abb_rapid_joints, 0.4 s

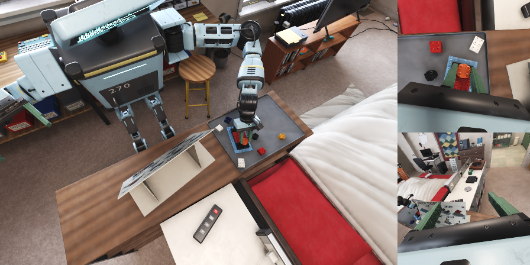R joints 57 79 20 141 -91 72 33, 388 -299 489, 86 39 -34, 42 -91 2, 110. L joints 117 69 -114 105 -105 48 26, 531 380 84, 40 -11 -91, -29 -96 0, 30. Torso joints 444. Base. Camera 775 -24 896, -42 24 -87, 48 88 1
T_ROB_R: MoveAbsJ [56.7,78.9,19.9,140.9,-90.5,72.2,33.0], vmax, fine, tool0;
T_ROB_R: g_MoveTo 110.0;
T_ROB_L: MoveAbsJ [116.7,68.7,-114.0,105.1,-105.0,47.9,25.8], vmax, fine, tool0;
T_ROB_L: g_MoveTo 29.6;
Set_torso [443.7];
Set_base [0.0,0.0,0.0];

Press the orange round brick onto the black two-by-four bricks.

T_ROB_L: MoveAbsJ [115.2,68.2,-114.2,104.3,-106.1,46.4,26.3], vmax, fine, tool0;
T_ROB_L: g_MoveTo 0.0;
Set_base [0.0,-0.1,0.0];
